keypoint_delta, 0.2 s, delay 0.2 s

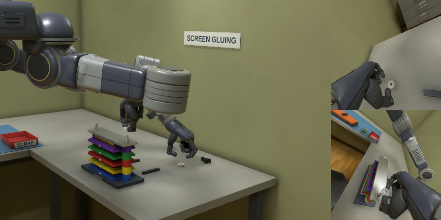R -108 327 1229, 0 100 0, -39 0 92, 9, tips 18 30 107, 19 63 108, 6 45 62, -10 42 56, -22 41 51. L 66 471 1407, -1 100 -1, -93 -1 36, 20, tips 17 -22 106, 17 -71 108, 6 -44 74, -10 -40 66, -22 -39 60. Base. Camera 500, 0 20 98, 100 -2 0

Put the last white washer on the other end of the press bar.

R501507500496499508503499491t502512494i501489495m500500500r500500500l501499501 L499509498502500502502500502t500500500i500500500m500500499r500500500l500500500 B500500500
